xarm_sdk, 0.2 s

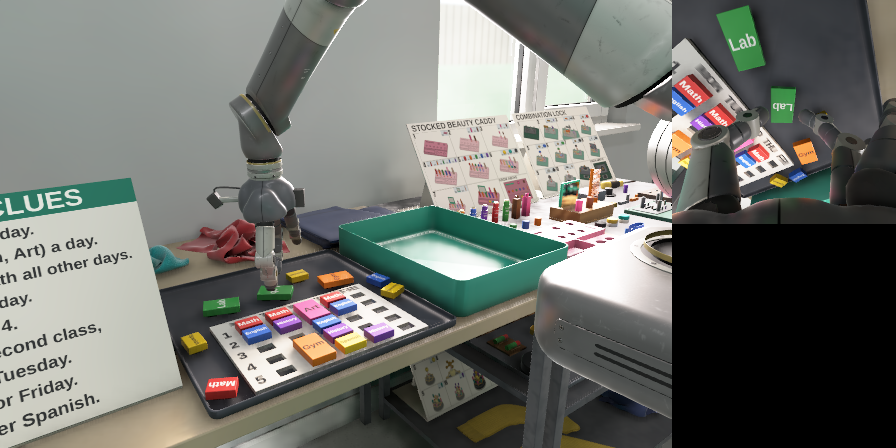R 636 210 62, 3 -2 -100, 80 -60 4, 41, tips 0 -33 176, 30 124 157, 0 31 178, -30 125 157. Base. Camera -83 562 387, 79 -54 -29, -57 -82 -3
arm.set_servo_cartesian([636.0, 210.2, 61.5, 177.7, -0.2, 53.1])
arm.set_gripper_position(227)
arm.move_thumb(0.0, -32.9, 175.5)
arm.move_index(30.3, 124.3, 157.0)
arm.move_middle(0.0, 31.1, 178.2)
arm.move_ring(-30.3, 124.5, 157.2)
base.move(0.0, 0.0, 0.0)

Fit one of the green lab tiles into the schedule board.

arm.set_servo_cartesian([636.0, 210.4, 46.9, 177.5, 0.0, 53.0])
arm.move_thumb(0.0, -32.8, 175.5)
arm.move_index(30.3, 123.8, 157.3)
arm.move_middle(0.0, 30.7, 178.1)
arm.move_ring(-30.3, 124.5, 157.5)
base.move(-0.1, 0.0, 0.0)
